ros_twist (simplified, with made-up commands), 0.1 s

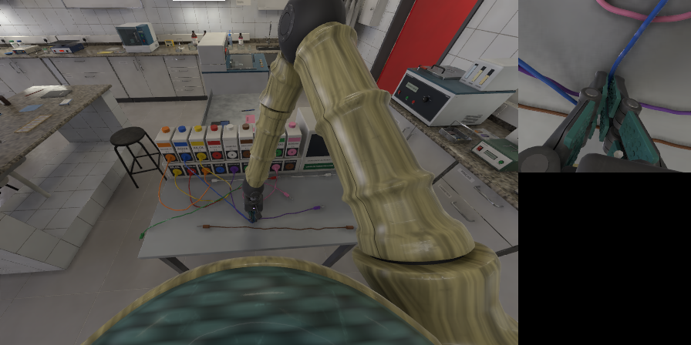R 537 -8 21, 0 0 -100, -7 -100 0, 4. Camera 129 -5 777, 67 -5 -74, -7 -100 0

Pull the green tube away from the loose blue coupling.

twist: {linear: {x: 0.000, y: 0.000, z: 0.000}, angular: {x: 0.00, y: 0.00, z: 0.00}}
gripper: {position: 0.024}
